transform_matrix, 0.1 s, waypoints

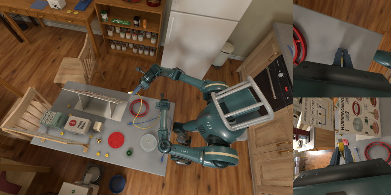R 599 -86 330, 57 52 -63, 12 -81 -57, 15. L 385 -157 17, 1 -25 -97, -100 -3 0, 7. Base. Camera 463 384 1151, 5 -48 -88, -98 -17 4
right matrix: 0.810 0.119 0.574 0.599 -0.252 -0.814 0.523 -0.086 0.529 -0.568 -0.630 0.330; gripper: 0.015
left matrix: 0.025 -1.000 0.010 0.385 -0.967 -0.026 -0.252 -0.157 0.252 -0.003 -0.968 0.017; gripper: 0.007
base: 0.000 0.000 0.000

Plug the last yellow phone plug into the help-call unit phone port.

right matrix: 0.811 0.106 0.575 0.590 -0.263 -0.812 0.521 -0.093 0.522 -0.574 -0.631 0.330; gripper: 0.000
left matrix: 0.032 -0.999 0.009 0.393 -0.969 -0.033 -0.245 -0.145 0.245 -0.001 -0.970 0.057; gripper: 0.000
